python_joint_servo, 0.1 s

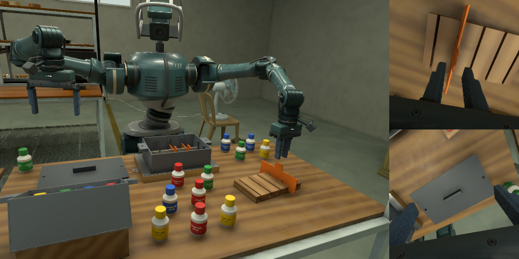R joints 144 74 -128 104 -74 102 -137, 388 -412 275, 0 -1 -100, -29 -96 1, 110. L joints 107 38 -124 67 -68 75 30, 572 315 125, -1 0 -100, 14 -99 0, 25. Torso joints 408. Base. Camera 1243 -318 492, -87 37 -32, 37 93 6
right.servo_j([2.520, 1.296, -2.232, 1.810, -1.294, 1.779, -2.390])
right.gripper.move(0.110)
left.servo_j([1.861, 0.664, -2.159, 1.167, -1.183, 1.311, 0.521])
left.gripper.move(0.025)
torso.move(0.408)
base.move(0.000, 0.000, 0.000)

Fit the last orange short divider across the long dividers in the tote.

left.servo_j([1.852, 0.662, -2.160, 1.166, -1.186, 1.301, 0.523])
